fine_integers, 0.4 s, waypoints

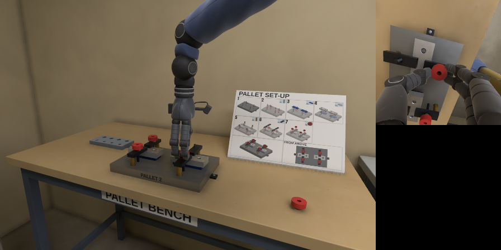R 510 -460 962, 1 1 -100, -99 12 -1, 28, tips 0 -26 176, 15 24 178, -15 23 178. Base. Camera -187 -543 1239, 96 10 -26, 10 -99 1
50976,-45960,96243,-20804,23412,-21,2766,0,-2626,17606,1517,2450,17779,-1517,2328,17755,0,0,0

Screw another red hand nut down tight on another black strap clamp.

50810,-46130,96266,-10179,29698,-19,1275,0,-1101,17088,1517,1247,17394,-1517,1200,17375,-1,-2,-2
